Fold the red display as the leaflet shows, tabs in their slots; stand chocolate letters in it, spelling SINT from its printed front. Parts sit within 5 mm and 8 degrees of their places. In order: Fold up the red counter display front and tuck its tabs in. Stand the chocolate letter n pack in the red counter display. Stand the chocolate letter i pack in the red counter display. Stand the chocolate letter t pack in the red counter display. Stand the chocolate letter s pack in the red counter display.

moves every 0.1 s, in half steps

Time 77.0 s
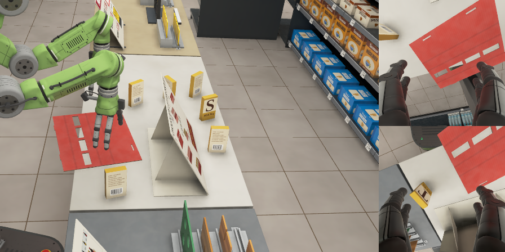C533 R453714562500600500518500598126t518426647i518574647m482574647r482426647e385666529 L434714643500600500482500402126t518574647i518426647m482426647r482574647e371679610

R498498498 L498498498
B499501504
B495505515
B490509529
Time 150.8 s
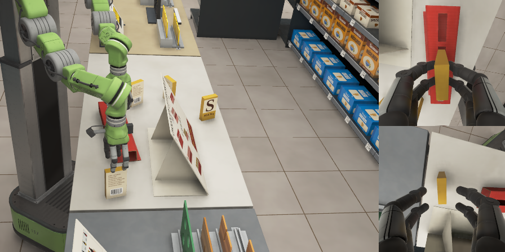C533 R462726541500600500463500593055t519464647i518535646m482536647r482465647e409672597 L453724620500600500405500470016t518515646i518483646m482485646r482517646e428670693

L506500499504502509500
L513502495508504521500
L521504492511504526500
L523506492511504528500
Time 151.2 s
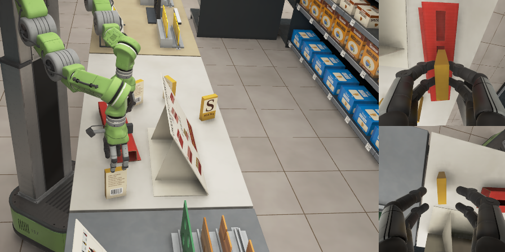C533 R462726541500600500463500593055t519464647i518535646m482536647r482465647e409672597 L455725619487599506405489472016t518515646i518483646m482485646r482517646e433667687

L519506492508502523500
L511508496505502515500
L506508497503502506500
L504504497501500496500
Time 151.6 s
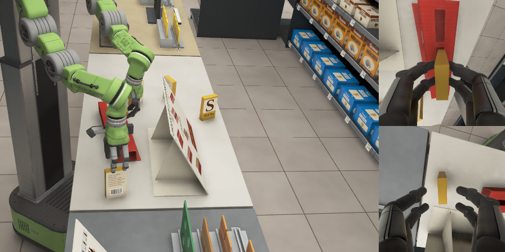C533 R462726541500600500463500593055t519464647i518535646m482536647r482465647e409672597 L458727617475596512406479472016t518515646i518483646m482485646r482517646e439663680

L495504495501500486500
L486506492504502479500
L479510498499502474500
L477514506489500474500
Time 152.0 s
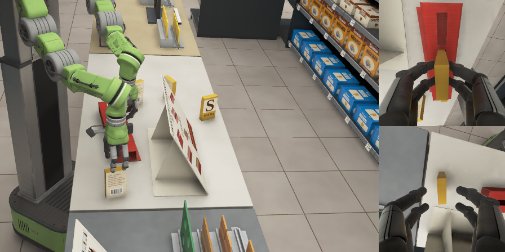C533 R462726541500600500463500593055t519464647i518535646m482536647r482465647e409672597 L456729616489599513404493473016t518515646i518483646m482485646r482517646e435665680

L481520516482500481500
L488524521482500489500
L495526515487500496500
R500498502 L498526509
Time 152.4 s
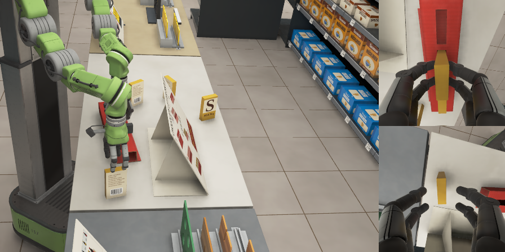C533 R462726541500600500463500593055t519464647i518535646m482536647r482465647e409672597 L454734618499600501404499473016t518515646i518483646m482485646r482517646e429673690

L499526504
L498524500
L498516502
L499508504
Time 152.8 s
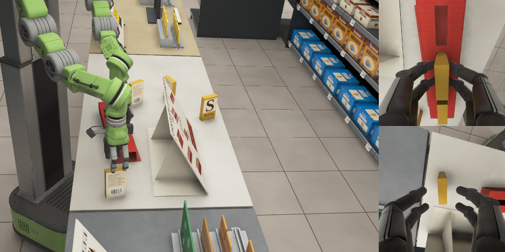C533 R462726540500600500463500593055t519464647i518535646m482536647r482465647e409672597 L454740618498600501404499473016t518515646i518483646m482485647r482517646e429675691

hold
L499500504
hold
hold
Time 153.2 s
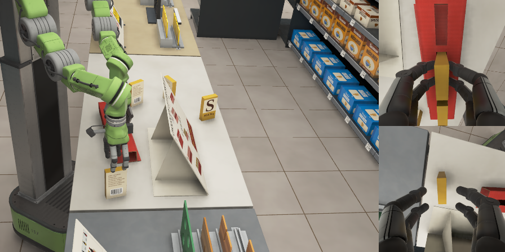C533 R462726541500600500463500593055t519464647i518535646m482536647r482465647e409672597 L453740619498600501404499473016t518515646i518483646m482485647r482517646e429675691

R498506502t500503500i500497500m500497500r500503500 Lt500488495i500518493m500518492r500482493
R498516502t500506500i500495500m500495500r500505500 Lt500496498i500506498m500507498r500494498
R498528502m500495500r500505500 Lt500501500i500499500m500499500r500501500
R498540502t500506500i500495500m500495500r500505500 L500498502t500501500i500499500m500499500r500501500
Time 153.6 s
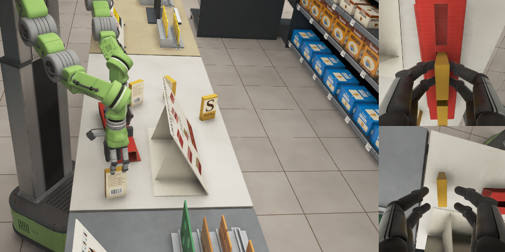C533 R462730541500600500463500593046t519469647i518531646m482532647r482469647e409673597 L453740618498600501404499473018t518517646i518482646m482484647r482518646e429675691

R498546502t500506500i500495500m500495500r500506500 L500492502t500501500i500498500m500498500r500501500
R500544502t500506500i500495500m500495500r500506500 L500484502t500502500i500498500m500498500r500502500
R498534502t500506500i500495500m500495500r500506500 L498464502t500505500i500495500m500493500r500505500
R499522504t500506500i500495500m500495500r500506500 L500446508500498500500t500511500i500489500m500488500r500511500
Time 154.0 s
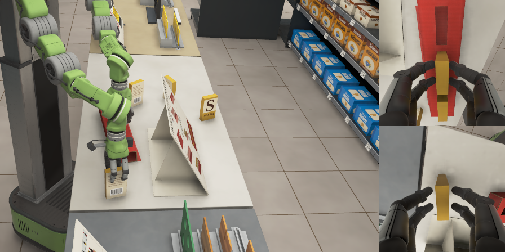C533 R462740540500600500463499593033t519476647i518526646m482526647r482475647e409675597 L454736618498600501404499473025t518520646i518479646m482480647r482521646e429674691

R499510504t500506500i500495500m500495500r500506500 L507436525500492500500t500515500i500485500m500484500r500515500
Rt500506500i500495500m500495500r500506500 L518434543500488500500t500512500i500489500r500511500
Rt500506500i500495500m500495500r500506500 L529438568502480500500
Rt500506500i500495500m500495500r500506500 L539446590502470500500
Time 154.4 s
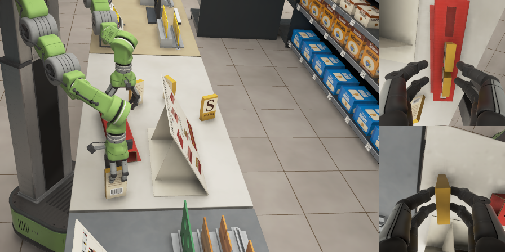C533 R462741541500600500463500593020t519484647i518520647m482520647r482482647e409676597 L457723627499600500407499464053t518535646i518466646m482465647r482534647e428670698

Rt500501499i500500501m500495500r500506500 L548454603502466500500i500499500r500501500
Rt500505498i500496498m500495498r500505498 L555458608504464499500i500499500
Rt500511495i500485494m500486494r500513494 L559466607504462499500
R498496500t500517493i500476490m500477490r500522489 L564476604504460499500e497494537
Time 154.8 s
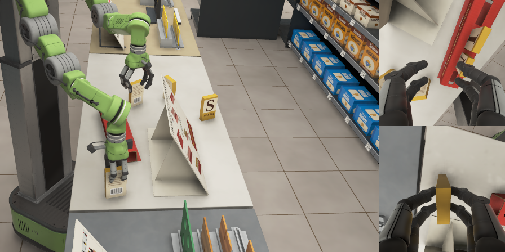C533 R462741541500600500463500593017t519486647i518519646m482519647r482485647e409676597 L469713649499600499420499441054t518535646i518465646m482464647r482535646e426668711

R498488500t500518492i500474489m500475489r500524488 L572486598504458499500e502502524
R498478502i500475489 L581492593502454500500e512504512
R498466513500506500500 L591502583502450500500e527506501
R495454525500516500500 L599508571504446499500e545510489
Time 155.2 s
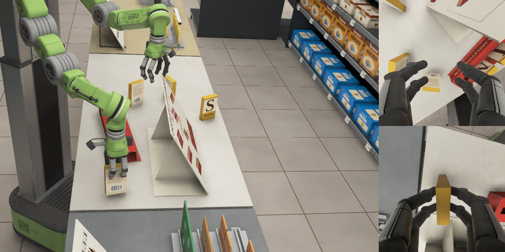C533 R462737541500600500465500594016t519487646i518518646m482518646r482486646e408676598 L487711668499600499444498417055t518535646i518465646m482464647r482535646e429669715

R490448553500534500500 L608516555504440499500e565512479
R484444578500550500500 L615520539502436498500e579512475
R478448600500562502500 L619524524501434496500e587510473
R475456613502568502500 L620526512501432496500
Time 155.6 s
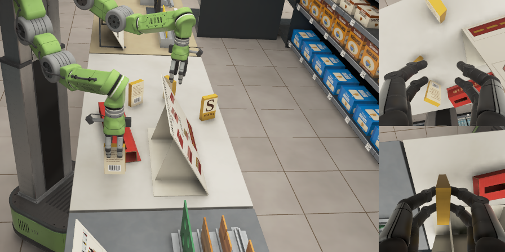C533 R458726557501600499498501600016t519487646i518518646m482518646r482486646e402680608 L511716676498600500488500401055t518535646i518465646m482464647r482535646e445671710

R471466617502572502500 L619530504501432496500
R465472618502572502500e451504566 L618532498499432496500
R459482618504570501500e441494566 L607530494499440496500
R453490617504568501500e435488563 L591526495499448494500
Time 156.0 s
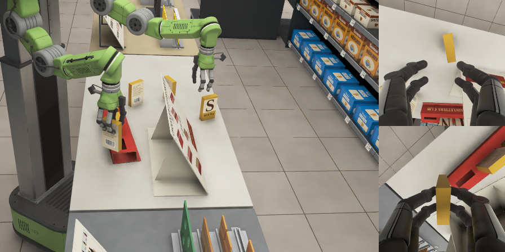C533 R452719582501600499549501587016t519487646i518518646m482518646r482486646e390682624 L537723676497600501536502407055t518535646i518465646m482464647r482535646e466668704

R451496615502564502500e426484559 L558518497499464494500e549496489
R451498617502558502500e424484551 L530508498499480496500e526502495
R455498618502550502500e428486540 L510502500499492496500e510502498
R462498619502544502500 Le500498500
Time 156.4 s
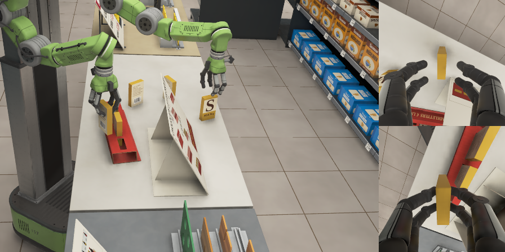C533 R442718607500600498582501558016t519487646i518518646m482518646r482486646e373679635 L545726675499600500552501415055t518535646i518465646m482464647r482535646e474667702

R468500622504540499500e443496513 Le498500500
R470502624504536499500e451500501
R468500622502532502500
R468500620502528502500
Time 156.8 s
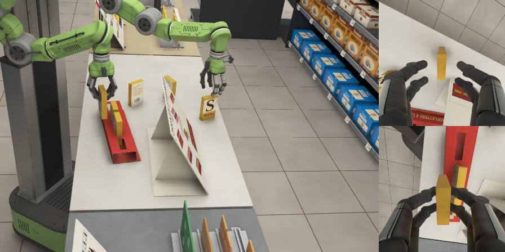C533 R435718634500600498594500533016t519487646i518518646m482518646r482486646e362680636 L545726675500600500552500415055t518535646i518465646m482464647r482535646e473668702

R473500617502522500500e492506479
R482502611504516499500e509502484
R507508588504506501500e532500498
R533516565502494502500e549498511 Le502500500
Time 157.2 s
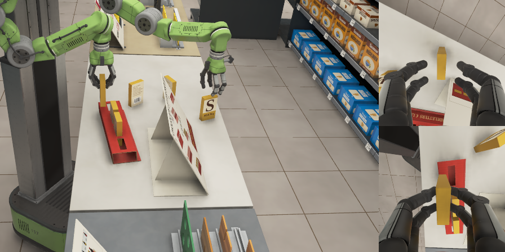C533 R433719656500600499597500522016t519487646i518518646m482518646r482486646e364680633 L545726675500600500552500415055t518535646i518465646m482464647r482535646e473667702

R544522539502488500500e546504516
R538522517502488500500e533508514
R521516504
R506510501
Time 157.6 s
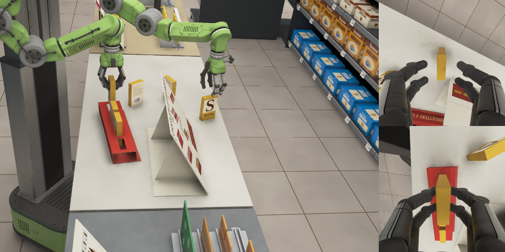C533 R441724662499600499596501529016t519487646i518518646m482518646r482486646e372681635 L546726675500600500552500415055t518535646i518465646m482464647r482535646e473668702

hold
R496500501
hold
hold
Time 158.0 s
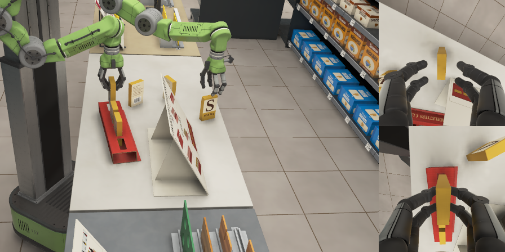C533 R441725662500600499596501529016t519487646i518518646m482518646r482486646e371682635 L545726675500600500552500415055t518535646i518465646m482464647r482535646e473668702

hold
hold
R498500498
R495500497 L498498498
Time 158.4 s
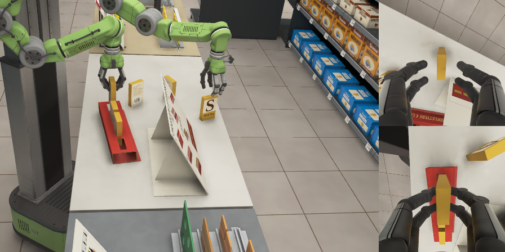C533 R441725662500600499596500529016t519487646i518518646m482518646r482486646e371682635 L546726675500600500552500415055t518535646i518465646m482464647r482535646e473668702

hold
hold
hold
R506500499506498509500
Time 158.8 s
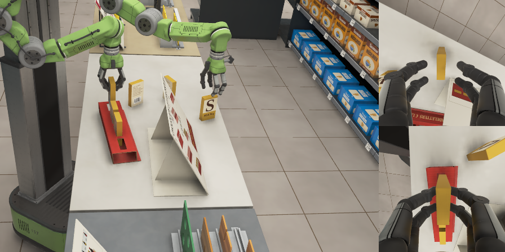C533 R441725661500600499596500529016t519487646i518518646m482518646r482486646e371682635 L546726675500600500552500415055t518535646i518465646m482464647r482535646e473668702

R511502496510498519500
R515504493511498524500 L498498500
R517504493511498526500
R513506493510500522500e546466508 Le502500500
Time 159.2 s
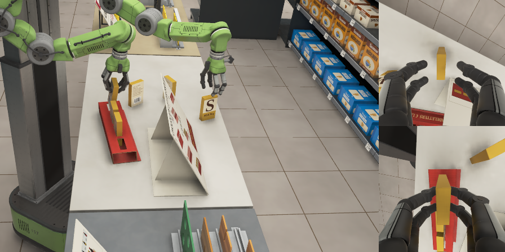C533 R444726660482598507594515531016t519487646i518518646m482518646r482486646e381678638 L546726675500600500552500415055t518535646i518465646m482464647r482535646e473668702

R509510494507500513500
R505510493
R500508492501500496500
R494506491504500487500e472510493
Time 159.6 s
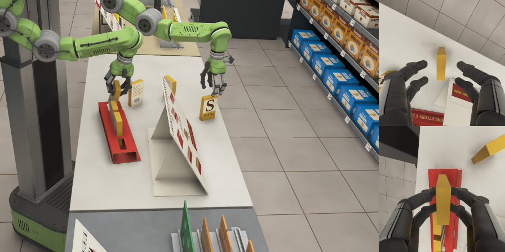C533 R445728659476597510593519532016t519487646i518518646m482518646r482486646e384676638 L546726675500600500552500415055t518535646i518465646m482464647r482535646e473668702

R486506490504502479500
R479510496499502472500
R474516503491500473500
R480522512484500481500
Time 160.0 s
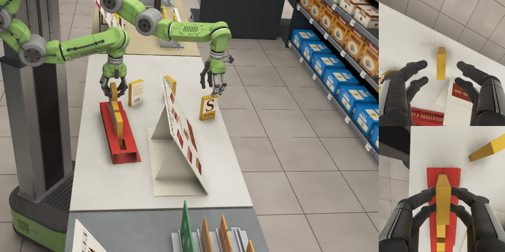C533 R442731658495599509595502531016t519487646i518518646m482518646r482486646e371681635 L545726675500600500552500415055t518535646i518465646m482464647r482535646e473668702

R489526516482500489500
R494526511487500496500
R497526505
R496526503
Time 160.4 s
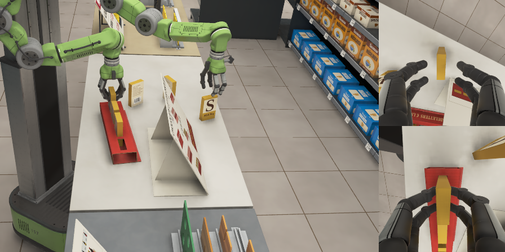C533 R441737660499600500595501531016t519487646i518518646m482518646r482486646e369683635 L546726675500600500552500415055t518535646i518465646m482464647r482535646e474668702

R496524501
R496516501
R498508500
R498504500
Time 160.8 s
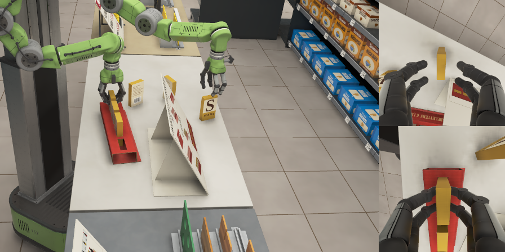C533 R441741660500600500595500531015t519487646i518518646m482518646r482486646e369684634 L546726675500600500552500415055t518535646i518465646m482464647r482535646e473668702

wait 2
R498498500 L498498500
hold
R498500500
hold
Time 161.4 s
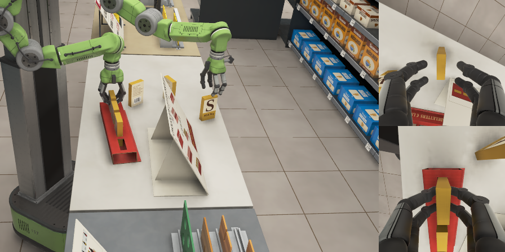C533 R441741660499600500595501531015t519487646i518518646m482518646r482486646e369684634 L546726675500600500552500415055t518535646i518465646m482464647r482535646e473668702

Rt500510496i500484494m500485494r500514494 L496502501t500496500i500504500m500505499r500496500
R496502501t500502499i500497499m500497499r500503499 L498508500t500495500i500505500r500495500
R496504501t500499500i500501500m500501500r500499500 L498520500t500495500i500505500m500505500r500495500
Rt500499500i500501500m500501500r500499500 L498534500t500495500i500505500m500505500r500495500
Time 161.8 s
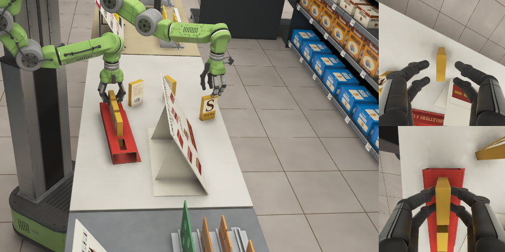C533 R441741660500600500595500531018t519485647i518520646m482519646r482484646e369684634 L546728675500600500552500415046t518531646i518469646m482469646r482531647e473669702

R496500501t500498500i500502500m500502500r500499500 L496544501t500495500i500505500m500504500r500495500
R498492500t500498500i500502500m500502500r500498500 L498546500t500495500i500505500m500505500r500495500
R498476500t500491500i500507500m500507500r500492500 L498542500t500495500i500505500m500505500r500495500
R498456498t500486500i500512500m500512500r500487500 L496530501t500495500i500505500m500505500r500495500
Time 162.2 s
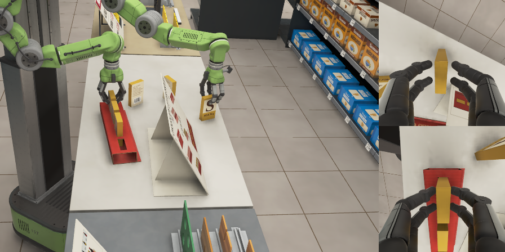C533 R441739660499600500595500531026t519481647i518523646m482522646r482481647e369684634 L545739675499600500552501415034t518524646i518475646m482474646r482525647e474670702

R500442488t500484500i500516500m500515500r500484500 L496516501t500495500i500505500m500505500r500495500
R504438467500498500500i500510500m500510500r500488500 L496506501t500495500i500505500m500505500r500495500
R509444439500496500500i500504500m500504500 Lt500495500i500505500m500504500r500495500
R513456410498496500500 Lt500495500i500505500m500505500r500495500
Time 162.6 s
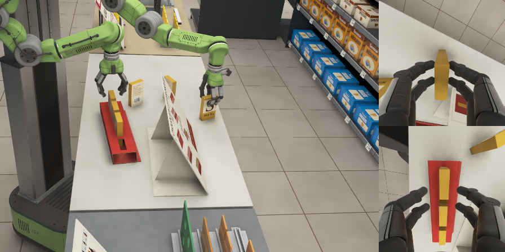C533 R442726653500600501595500533055t519465647i518536646m482535647r482466647e369679635 L545741675500600500552500415022t518518646i518480646m482480646r482519647e473671702

R516470389498496500500i500499500 Lt500495500i500505500m500504500r500495500
R516484379498496500500 Lt500501500i500500499m500501500r500495500
R515496375498496500500 Lt500495498i500507498m500507498r500493498
R515504373e530488498 L498498500t500488495i500517493m500516493r500485493
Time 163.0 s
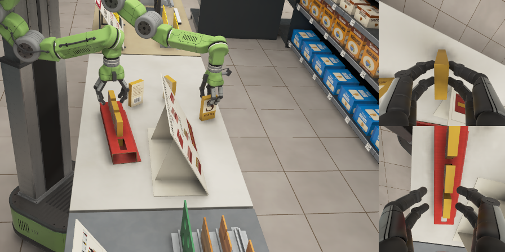C533 R446722628500600501594500535055t519465647i518536646m482535647r482465647e371676636 L545741675500600500552500415019t518517647i518481647m482481647r482516647e473671702

R513510373e537490491 L498492500t500482492i500525489m500525489r500477489e502494500
R510514372e542496484 L498482500i500525489m500525489r500477489e502500500
R504516373 L492474500500498500500
R496514372 L477462498500496500500
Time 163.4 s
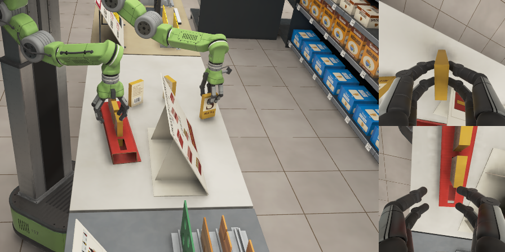C533 R448725600499600501593500536055t519465647i518536646m482535647r482465647e379674632 L545738675500600500552500415016t518515646i518483646m482483646r482515646e473671703

R486512374 L451458499500490500500
R473508377496502499500 L418460499500484500500m500523490
R459502382496504499500 L392466498500478502500
R444494386 L379470496500476502500
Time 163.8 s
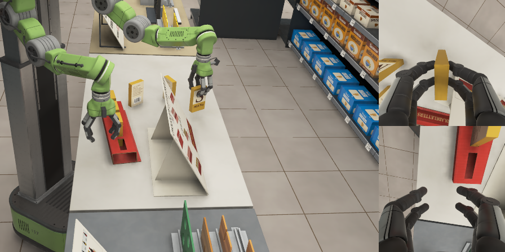C533 R443727574500600501594500534055t519465647i518536646m482535647r482465647e385674624 L529730675501600500562499421016t518515646i518483646m482483646r482515646e458679706

R435490394498504500500 L375472493500474502500
R433488405498504500500e503482461 L374472491501474504500e453514509
R442488421498504500500 L376472489501474504500
R459490445 L377472487500472502500
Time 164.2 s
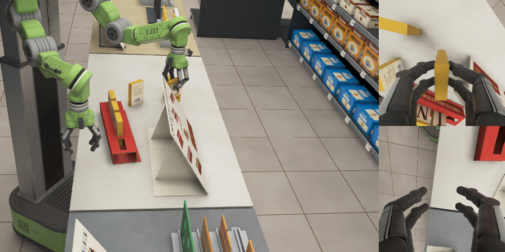C533 R430724553500600501595499532055t519465647i518536646m482535647r482465647e386671616 L502723673501600499576499435016t518515646i518483646m482483646r482515646e439685711

R476492470 L380470480501472504500
R488496490 L387466464501472504500
L395464449501472504500
L408464434501472504500
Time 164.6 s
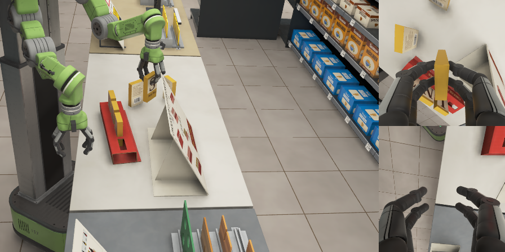C533 R427724549500600501595500531055t519465647i518536646m482535647r482465647e386670614 L481717667501600500587499450016t518515646i518483646m482483646r482515646e426682715

R500498502498500500500 L427470418500472502500
L453478401500474502500
L477484388498474502500
L495488379498474502500
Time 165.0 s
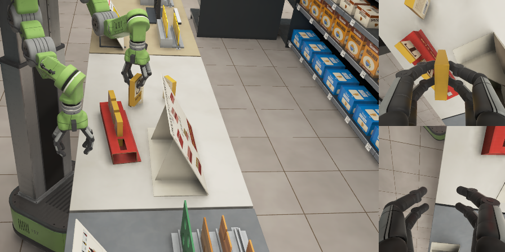C533 R427724549500600500595500531055t519465647i518536646m482535647r482465647e386670614 L467711645501600501596500471016t518515646i518483646m482483646r482515646e429676705

L509496376498476502500
L517502375498476500500
L518506379496474499500
L511512388496470499500
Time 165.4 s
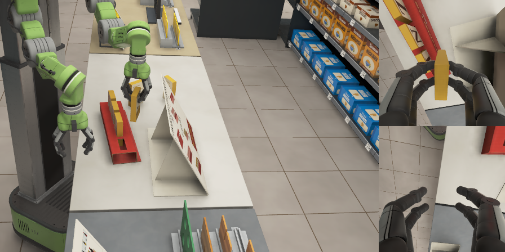C533 R427724549500600500595500531055t519465647i518536646m482535647r482465647e386670614 L470712617499600502599501490016t518515646i518483646m482483646r482515646e438674682

L494522401496464499500
R499498504 L465534423496458499500
L449540447496460499500
L451538469496468499500
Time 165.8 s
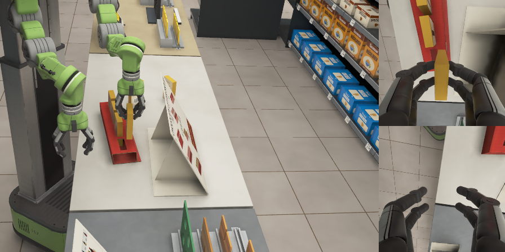C533 R427724549500600500595500531055t519465647i518536646m482535647r482465647e386670614 L465719600499600501598500518016t518515646i518483646m482483646r482515646e438673670

L465530486496478499500
L481520497
L494510501498496500500
L500504502
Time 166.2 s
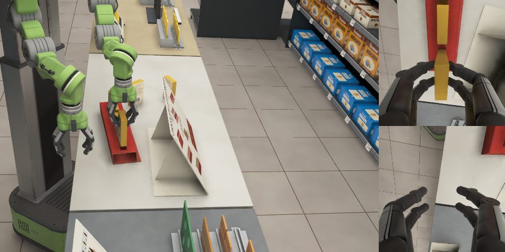C533 R427724549500600500595500531055t519465647i518536646m482535647r482465647e386670614 L460724597500600500596500528016t518515646i518483646m482483646r482515646e436675670

L500500502
hold
hold
hold
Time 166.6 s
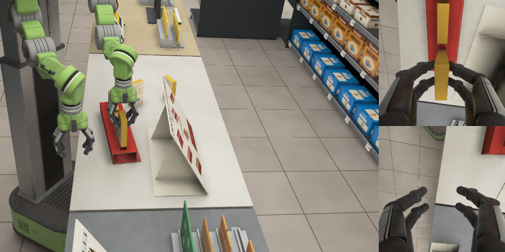C533 R427724549500600500595500531055t519465647i518536646m482535647r482465647e386670614 L460724597500600500596500529016t518515646i518483646m482483646r482515646e436675670

hold
R501498504 L501498506
R501496504
R499496504
